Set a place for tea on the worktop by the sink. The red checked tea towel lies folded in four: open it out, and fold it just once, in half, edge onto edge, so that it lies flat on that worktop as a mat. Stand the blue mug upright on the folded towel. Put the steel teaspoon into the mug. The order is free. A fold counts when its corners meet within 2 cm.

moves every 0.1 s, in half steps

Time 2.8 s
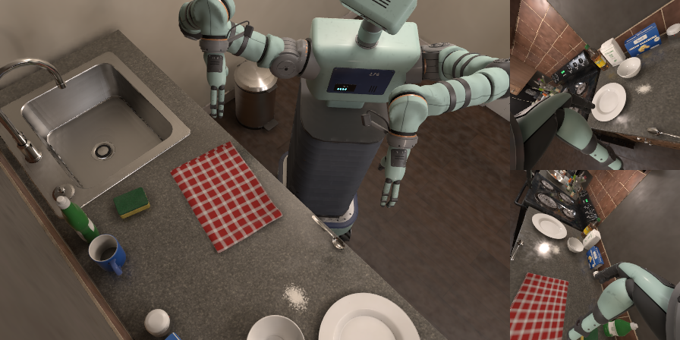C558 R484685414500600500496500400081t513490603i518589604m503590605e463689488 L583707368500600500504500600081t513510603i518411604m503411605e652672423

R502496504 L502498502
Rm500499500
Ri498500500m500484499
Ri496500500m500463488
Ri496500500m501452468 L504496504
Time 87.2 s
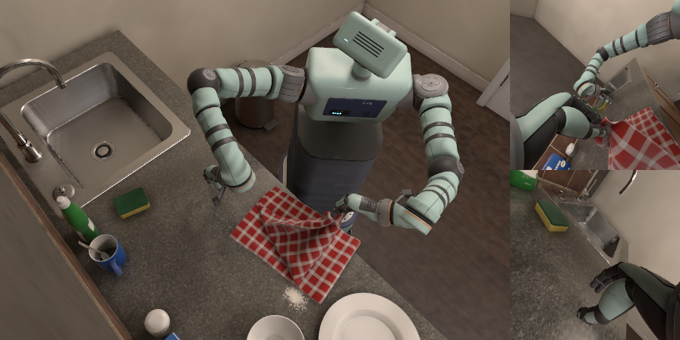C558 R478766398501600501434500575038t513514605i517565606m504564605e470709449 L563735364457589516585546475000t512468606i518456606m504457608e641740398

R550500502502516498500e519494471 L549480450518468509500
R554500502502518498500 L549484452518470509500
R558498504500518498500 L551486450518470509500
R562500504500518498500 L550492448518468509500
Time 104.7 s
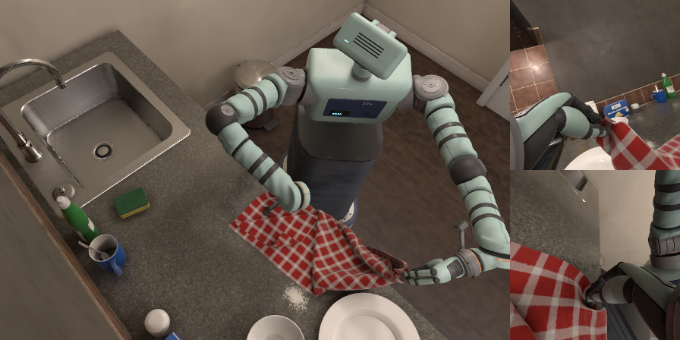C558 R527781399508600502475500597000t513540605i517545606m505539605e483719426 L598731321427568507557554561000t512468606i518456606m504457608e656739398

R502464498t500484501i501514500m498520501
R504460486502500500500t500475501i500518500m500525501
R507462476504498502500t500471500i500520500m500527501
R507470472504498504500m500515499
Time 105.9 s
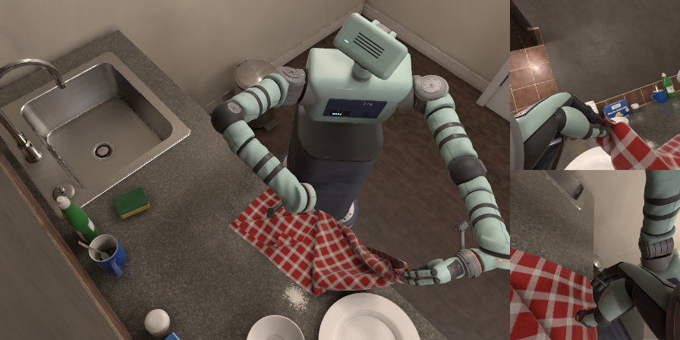C558 R528775396506600505474497597045t513510604i518568606m503568605e487714424 L598731321427568507557554561000t512468606i518456606m504457608e656739399

R499524540
R501526530
R500526516
R500522508
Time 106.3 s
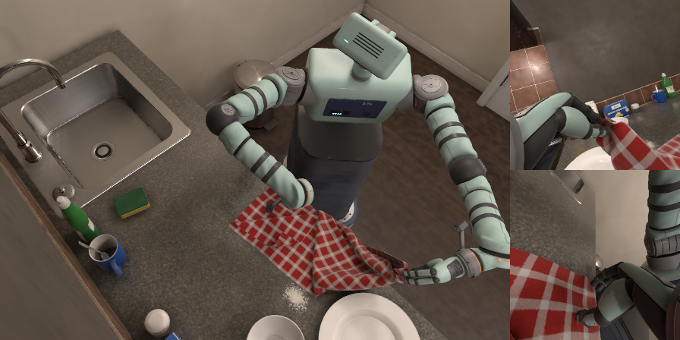C558 R528781401506600505474497597045t513510604i518568606m503568605e484718425 L598731321427568507557555561000t512468606i518456606m504457608e656739399

R502516504
hold
Rt499500500
R500502502
hold
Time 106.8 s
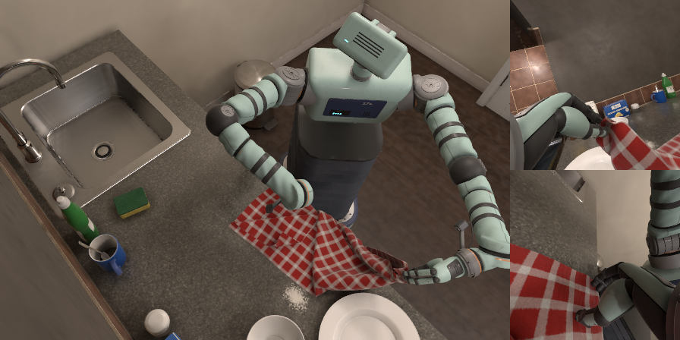C558 R528782402506600504475498597045t514510604i518568606m503568605e483719425 L598731321427568507557555561000t512468606i518456606m504457608e656739399

Rt499503500i500497500m500497500
Rt499505500i500495500m500495500
Rm500495500
R500504502i500494500m500495500
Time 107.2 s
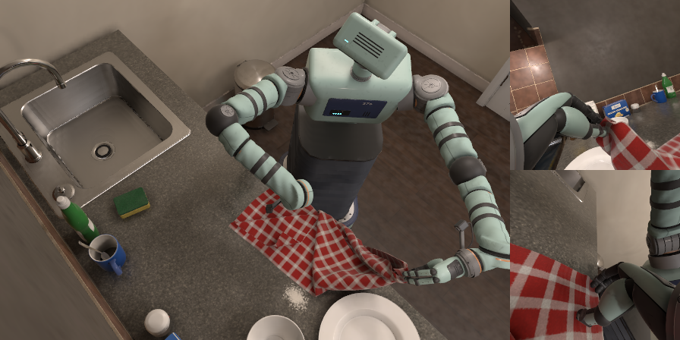C558 R528782401506600504475498597039t513512604i518564606m503563605e483719425 L598731321427568507557555561000t512468606i518456606m504457608e656739398

Rt500505500i500494500m500495500
R500502504i500494500m500495500
Ri500493500m500495500
R500504502t500505500i500493500m500495500
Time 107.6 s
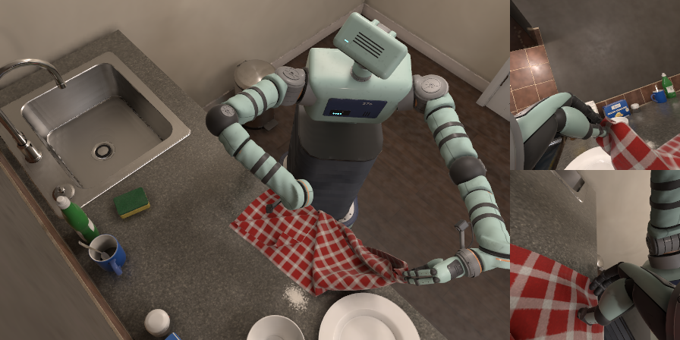C558 R528782402506600504475497597032t512514604i517559606m503558605e483719425 L598731321427568507557555561000t512468606i518456606m504457608e656739398

Ri500493499m500495500
Rt500505500i500492499m500495500
Rt501505500i500493499m500495500
Rt501505500i500495500m500495500
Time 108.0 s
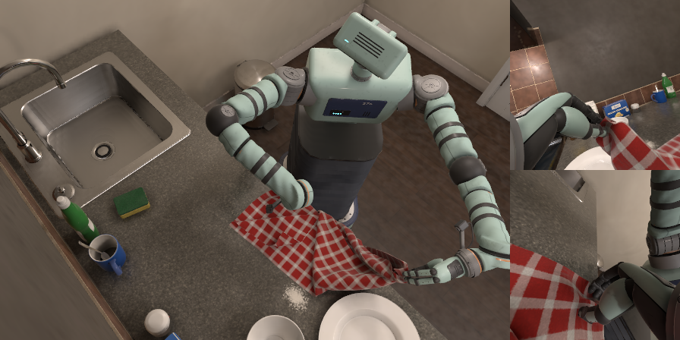C558 R528782401506600504475498597023t512516604i517551605m504552605e483719425 L598731321427568507557555561000t512468606i518456606m504457608e656739398

Rt501506500i500496500m500495500
Ri500496500m500495500
Rt501507500i500495500m500494500
Rt501507500i500495500m500494500
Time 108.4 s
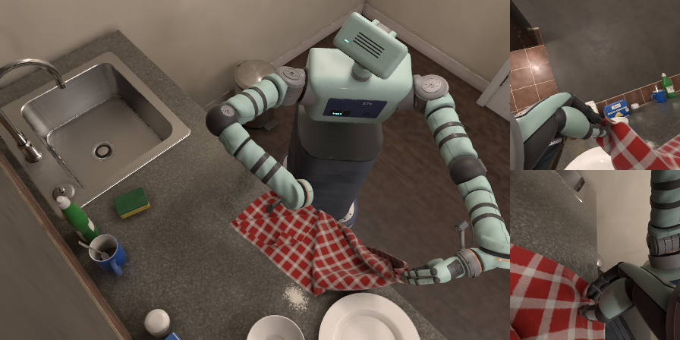C558 R528782401506600504474498597015t512519605i517546605m503546606e483719425 L598731321427568507557555561000t512468606i518456606m504457608e656739399

Rt501508500i500495500m500494500
Rt501508499i500494499m500494499
Ri500494499m500494500
Rt501505499i500497499m500499499
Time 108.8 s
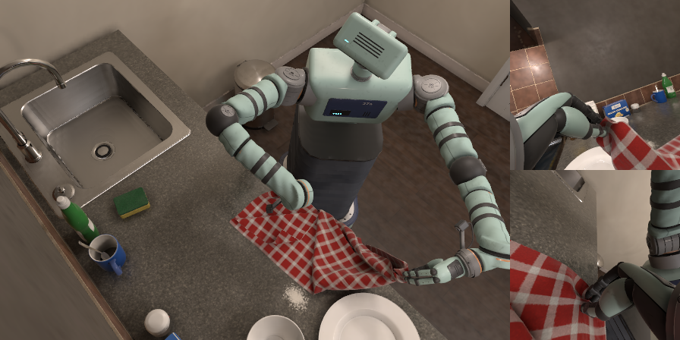C558 R528782401506600504474498597006t512523605i518541605m503540605e483719425 L598731321427568507557555561000t512468606i518456606m504457608e656739398

R500502504t501509498i500497499m500499499
Rt502514497i499494498m500497498
Rt502517496i499494498m500496498
R498502502t502515496
Ri500493497m501495498
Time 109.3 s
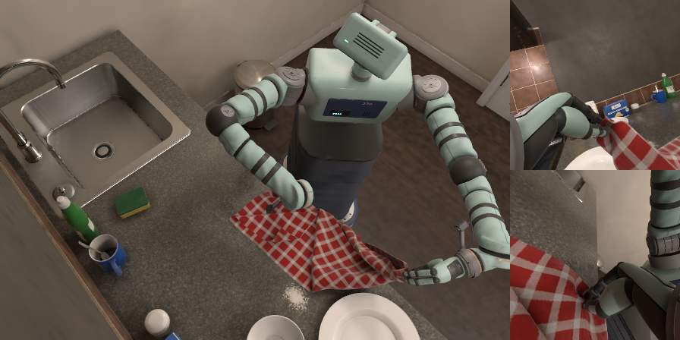C558 R528782401506600504474497597000t512528604i517538604m503539605e483719425 L598731321427568507557555561000t512468606i518456606m504457608e656739399

Rt502515496i500493497
hold
Rm501494497
Rt502516495i498493497
R500494502500500500500
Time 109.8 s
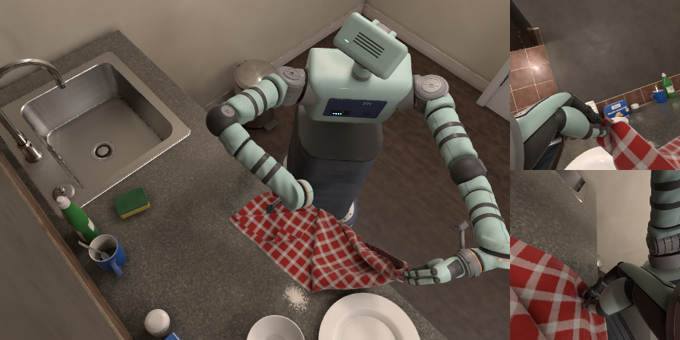C558 R528782401506600504474497597000t512528605i518538604m505539606e483719425 L598731321427568507557555561000t512468606i518456606m504457608e656739399

R500486502498504498500
R500474500496506494500
R500458498492508492500
R500448498490510492500
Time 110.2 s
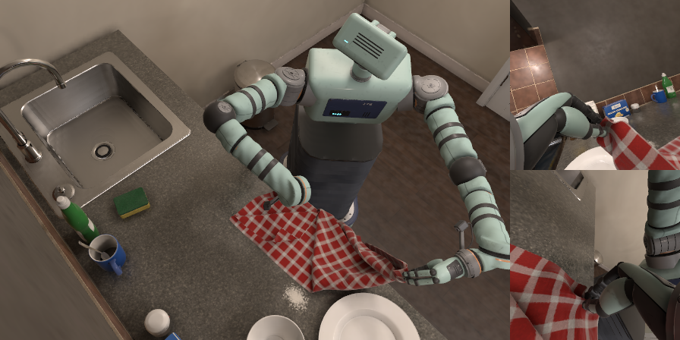C558 R528778401510600502477501597000t512528605i518538604m505539606e481717428 L597731321427568507557554561000t512468606i518456606m504457608e656739398

R500452500492508492500
R502462498494506492500
R502480498
R500492502
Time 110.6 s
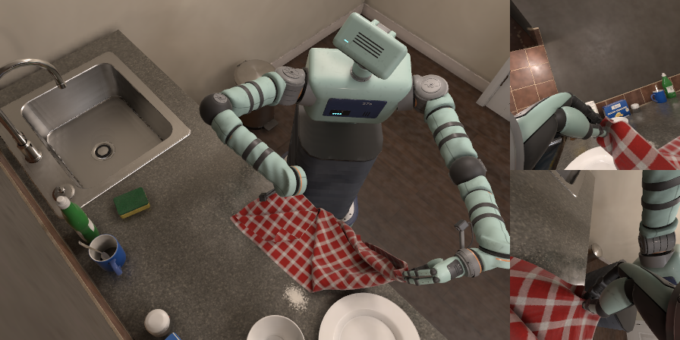C558 R528769400515599495483507598000t512528605i518538604m505539606e479715431 L598731321427568507557555561000t512468606i518456606m504457608e656739399

hold
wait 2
R502498502
hold
R498484508498504498500 L500492510502498500500
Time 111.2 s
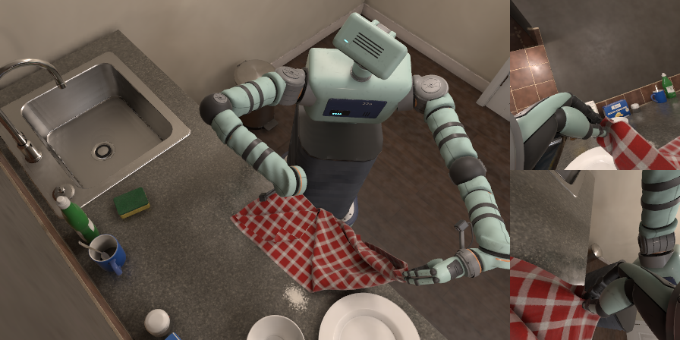C558 R528769400515599495483507598000t512528605i518538604m505539606e479715431 L598731321427568507557554561000t512468606i518456606m504457608e656739399

R491460520494508492500 L497482518506496498500
R485436532488512488500 L495472528508496498500
R479418541486516484500 L493464536510496498500
R477408547485518482500 L491458540512494498500
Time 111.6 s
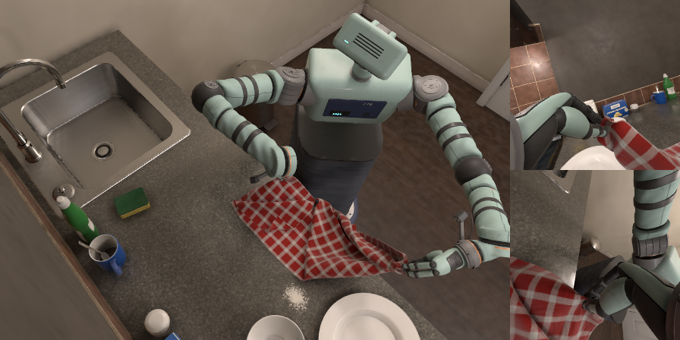C558 R525756405522596485493517598000t512528605i518538604m505539606e472712443 L596726326428569509556550566000t512468606i518456606m504457608e661739399

R477404547483518480500 L491458540512494496500
R477402547483518480500 L491458538514494496500
R475404549485518480500 L491456538514494498500
R474406553483518480500 L491450540514492498500
